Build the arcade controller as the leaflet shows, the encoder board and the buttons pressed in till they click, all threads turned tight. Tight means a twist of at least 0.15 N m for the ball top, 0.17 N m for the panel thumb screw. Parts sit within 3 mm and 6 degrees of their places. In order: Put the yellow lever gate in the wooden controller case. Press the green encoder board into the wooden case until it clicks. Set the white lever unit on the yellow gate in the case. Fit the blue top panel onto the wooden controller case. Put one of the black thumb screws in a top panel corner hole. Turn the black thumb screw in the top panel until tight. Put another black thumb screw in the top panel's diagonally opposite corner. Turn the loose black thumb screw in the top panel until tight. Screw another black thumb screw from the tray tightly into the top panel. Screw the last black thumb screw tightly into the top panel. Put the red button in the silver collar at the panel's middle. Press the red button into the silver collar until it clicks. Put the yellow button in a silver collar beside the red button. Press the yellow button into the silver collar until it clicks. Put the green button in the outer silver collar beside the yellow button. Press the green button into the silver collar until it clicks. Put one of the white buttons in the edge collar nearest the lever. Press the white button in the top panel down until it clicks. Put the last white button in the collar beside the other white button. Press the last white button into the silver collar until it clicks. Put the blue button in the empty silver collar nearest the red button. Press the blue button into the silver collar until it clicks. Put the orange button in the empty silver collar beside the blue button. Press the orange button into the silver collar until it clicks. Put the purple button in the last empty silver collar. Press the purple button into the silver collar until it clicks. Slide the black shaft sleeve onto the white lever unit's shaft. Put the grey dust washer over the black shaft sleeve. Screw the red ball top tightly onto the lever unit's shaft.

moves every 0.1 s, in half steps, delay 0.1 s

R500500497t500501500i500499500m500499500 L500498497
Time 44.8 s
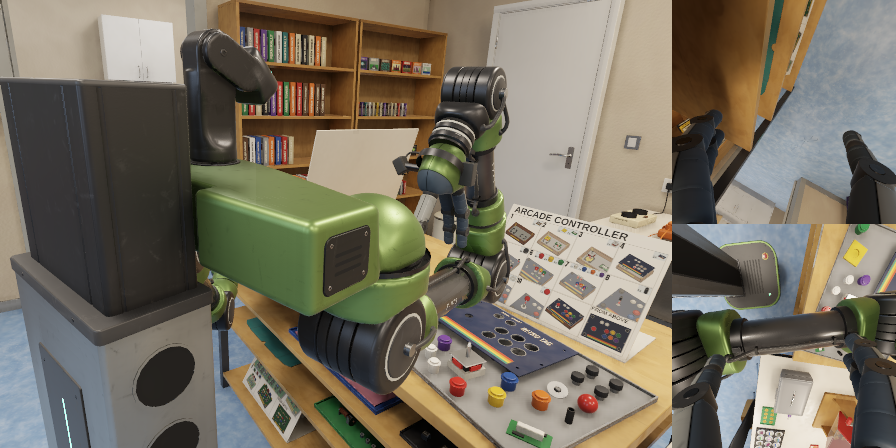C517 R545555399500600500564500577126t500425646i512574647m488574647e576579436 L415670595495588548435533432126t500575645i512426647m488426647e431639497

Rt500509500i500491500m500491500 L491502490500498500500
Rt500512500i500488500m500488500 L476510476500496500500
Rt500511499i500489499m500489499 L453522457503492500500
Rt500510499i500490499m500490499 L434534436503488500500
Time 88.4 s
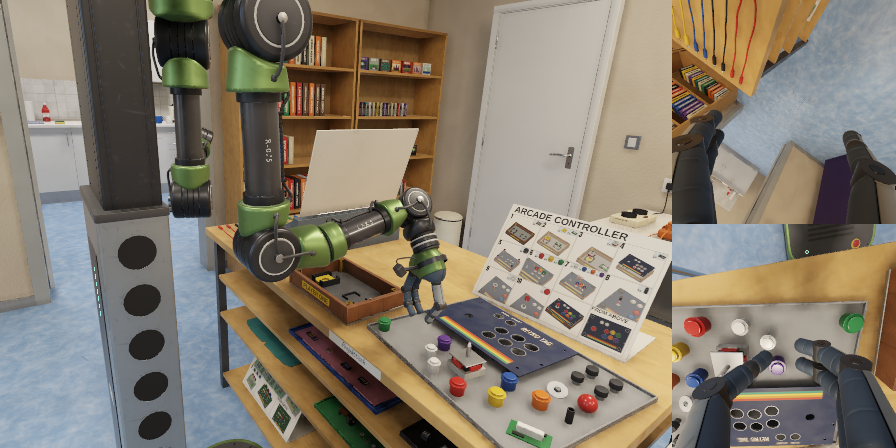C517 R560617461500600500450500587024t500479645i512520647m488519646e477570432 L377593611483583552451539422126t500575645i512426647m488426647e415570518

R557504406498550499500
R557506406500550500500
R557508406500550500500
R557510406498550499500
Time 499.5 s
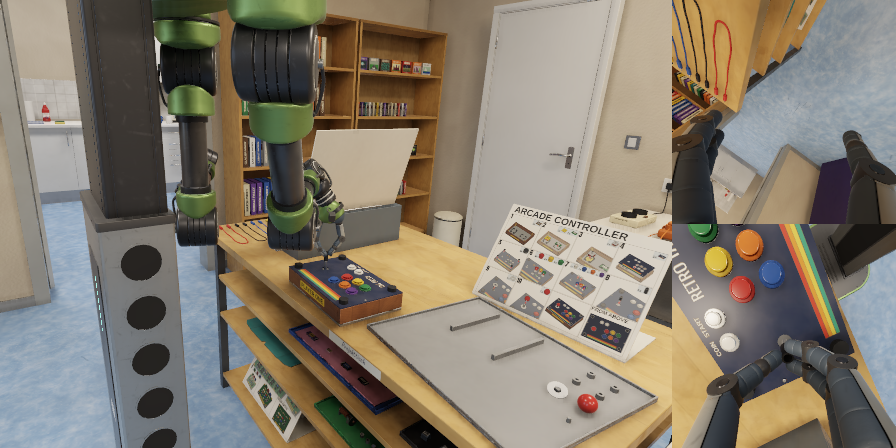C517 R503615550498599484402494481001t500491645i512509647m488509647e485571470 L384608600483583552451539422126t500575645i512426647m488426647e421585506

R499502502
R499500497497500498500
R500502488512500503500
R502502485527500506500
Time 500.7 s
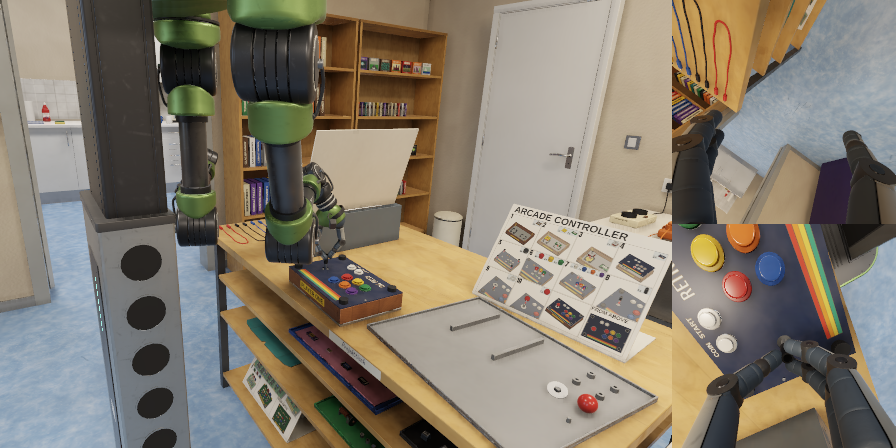C517 R503617549495600498402495480001t500490645i512509647m488508647e485576461 L384608600483583552451539422126t500575645i512426647m488426647e421585506

R500510496
R500520496t500511495i500491496m500490496
R500528496t500519490i500484492m500484492
R499526497t500518491i500486493m500486493
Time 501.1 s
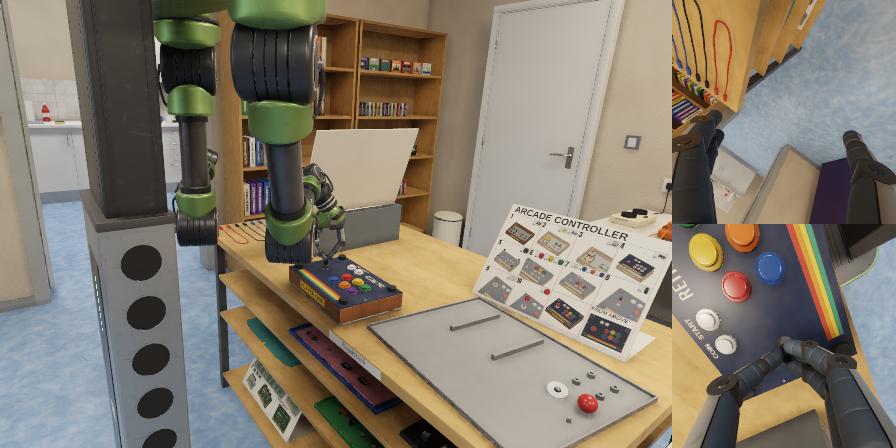C517 R503618548495600498402495480000t500491645i512508647m488508647e485576461 L384608600483583552451539422126t500575645i512426647m488426647e421585506

R499520497t500505498i500496498m500496498
Rt500496502i500505502m500505502
Rt500495501i500507502m500506502
Rt500494501i500507502m500507502
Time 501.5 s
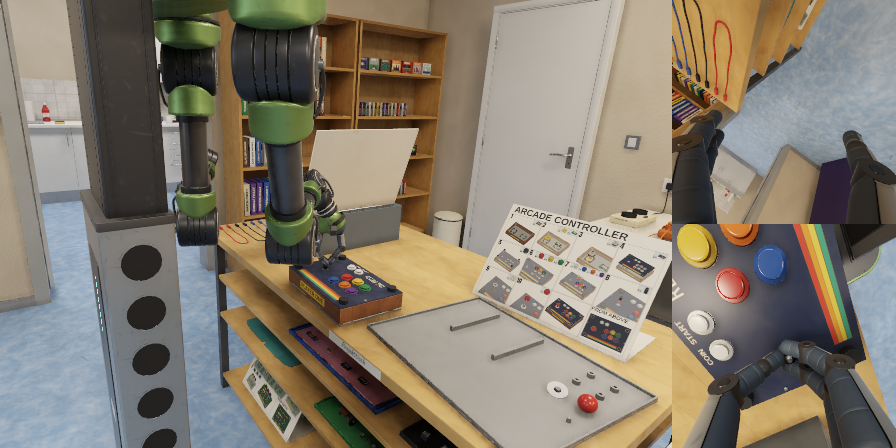C517 R503622549495600498402495480000t500492644i512506645m488506645e485577461 L384608600483583552451539422126t500575645i512426647m488426647e421585506

Rt500494500i500508501m500508501
Rt500492500i500515501m500515501
Rt500493500i500516501m500516501
Ri500517502m500517501
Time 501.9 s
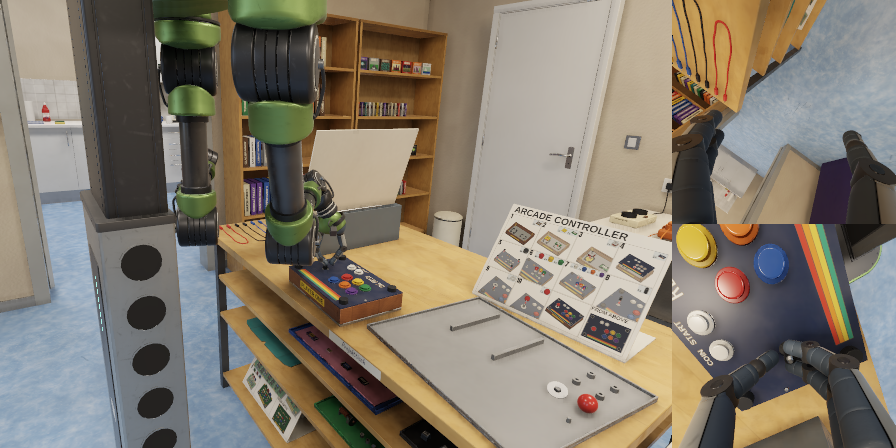C517 R504622549495600498402495480007t500485645i512509645m488509645e485577461 L384608600483583552451539422126t500575645i512426647m488426647e421585506

Ri500507501m500507501
Ri500499500m500499500
Ri500496500m500496500
Rm500496500
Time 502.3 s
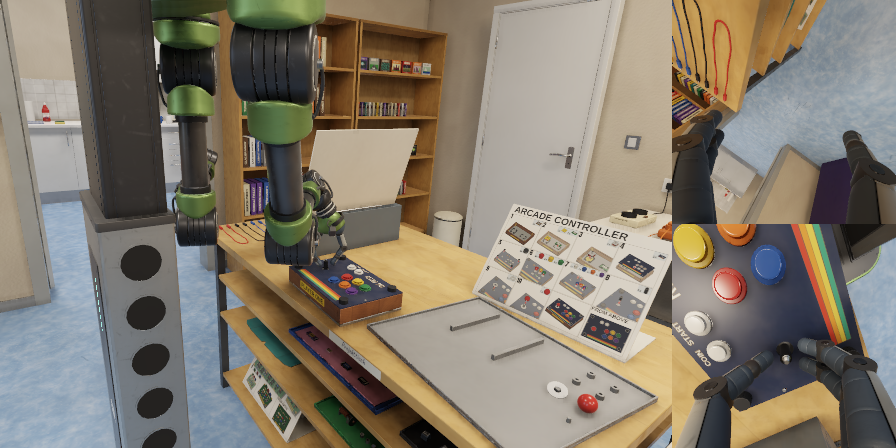C517 R503622548495600498402495480026t500480645i512523647m488524647e485577460 L383608600483583552451539422126t500575645i512426647m488426647e421585506

hold
Ri500499500
hold
hold
R499474497
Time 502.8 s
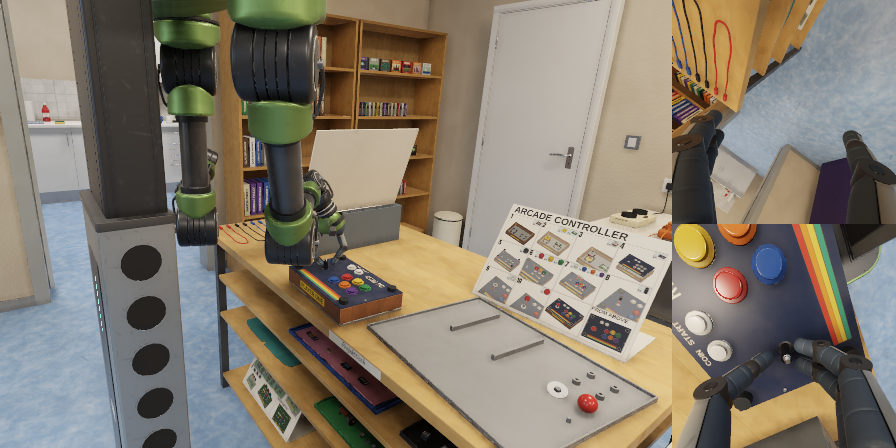C517 R503622548495600498402495480022t500480645i512519646m488519647e485577461 L384608600483583552451539422126t500575645i512426647m488426647e421585506

R499454497
R499446497503500495500
R498456496504500490500
R498474496504500490500
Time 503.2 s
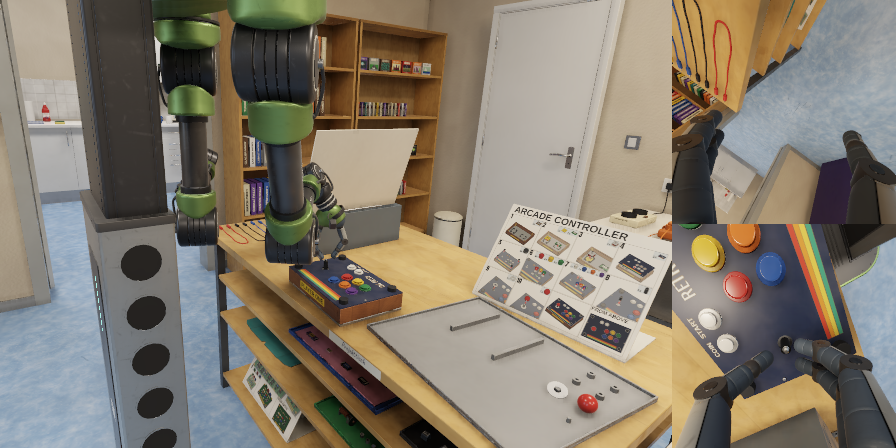C517 R503616549496600499402496480022t500480645i512519646m488519647e485576461 L384608600483583552451539422126t500575645i512426647m488426647e421585506

hold
hold
hold
hold
Rt500492503i500508503m500508503
